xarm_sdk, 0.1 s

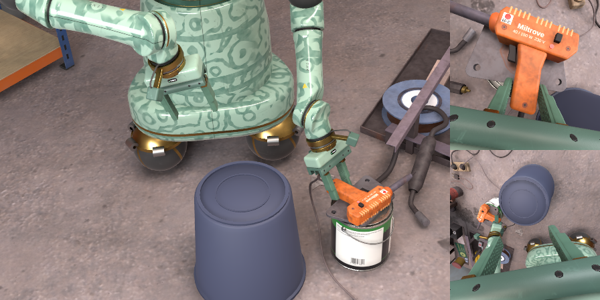R 568 -21 541, -12 27 -96, -14 -96 -25, 76. L 472 299 187, 31 29 -91, 68 -73 0, 41. Camera 1796 60 1443, -77 -2 -64, 5 100 -8
right.set_servo_cartesian([568.0, -21.4, 540.5, -165.4, 8.6, -5.8])
right.set_gripper_position(584)
left.set_servo_cartesian([471.5, 299.4, 187.4, -179.9, -25.1, 43.1])
left.set_gripper_position(319)

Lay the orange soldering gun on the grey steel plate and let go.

right.set_servo_cartesian([567.9, -21.4, 540.6, -165.4, 8.6, -5.8])
left.set_servo_cartesian([471.8, 299.5, 186.9, -179.7, -24.4, 43.0])
left.set_gripper_position(581)
